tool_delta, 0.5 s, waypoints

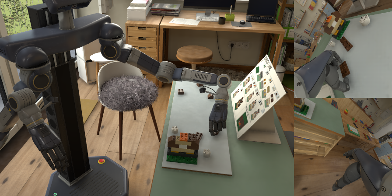R -333 707 762, 0 100 0, 76 0 -64, 96, tips 15 -12 123, 21 106 124, 4 106 125, -13 107 122, -28 104 102. L 325 829 1069, 16 98 -10, 51 1 86, 37, tips 15 -11 112, 15 -82 113, 6 -44 74, -10 -40 66, -21 -39 59. Base. Camera 1601, 0 51 86, 100 0 0

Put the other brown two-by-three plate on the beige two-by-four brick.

R500500500500500501500 L500500504499500500493t501494495i501504495m500500500r500500499l500500500 B500500499
